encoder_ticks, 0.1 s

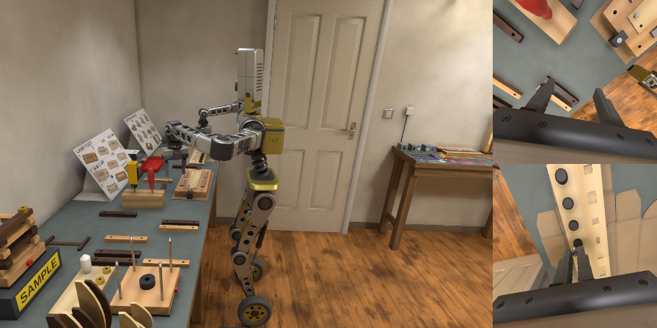R joints 69 97 -79 109 -91 80 -74, 318 -481 119, 0 0 -100, 100 -7 0, 10. L joints 97 62 -90 111 95 -94 -15, 410 271 201, 0 0 -100, -90 -43 0, 66. Torso joints 465. Base. Camera 228 1566 742, -10 -93 -35, -99 9 5
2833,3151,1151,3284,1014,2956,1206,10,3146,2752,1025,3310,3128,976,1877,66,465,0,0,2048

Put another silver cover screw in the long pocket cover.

2824,3118,1167,3373,994,2968,1328,0,3146,2752,1025,3310,3128,976,1877,66,465,0,0,2048
